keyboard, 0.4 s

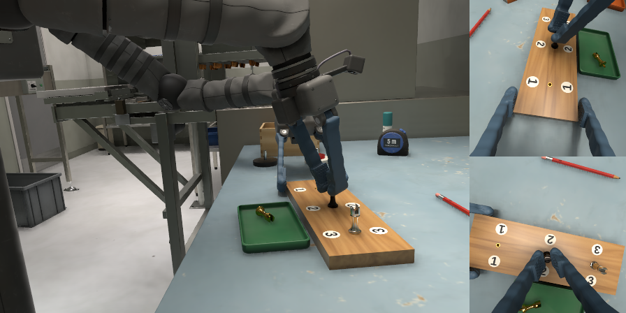R 137 172 534, 29 96 3, 40 -9 -91, 10. L 133 207 667, 3 71 -71, -100 0 -4, 100. Camera 1009, -2 22 98, 100 7 0

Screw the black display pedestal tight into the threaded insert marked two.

R> x2 L> x9
